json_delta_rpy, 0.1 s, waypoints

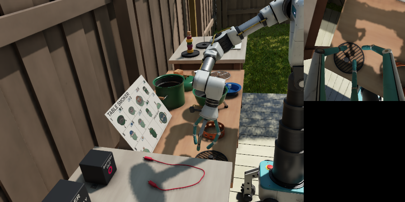R 424 279 787, 23 27 -94, -14 -94 -30, 55, tips 0 -34 199, 29 17 199, -29 17 199. Base. Camera 224 1245 1578, 34 -81 -47, -94 -32 -14

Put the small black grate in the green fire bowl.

{"arm": {"position": {"x": -39.7, "y": 7.7, "z": 0.4}, "thumb": {"thumb_x": 0.0, "thumb_y": -0.2, "thumb_z": 0.0}, "index": {"index_x": 0.1, "index_y": 0.1, "index_z": 0.0}, "middle": {"middle_x": -0.1, "middle_y": 0.1, "middle_z": 0.0}}, "base": {"forward": 0.0, "left": 0.7, "turn_left": 0.0}}
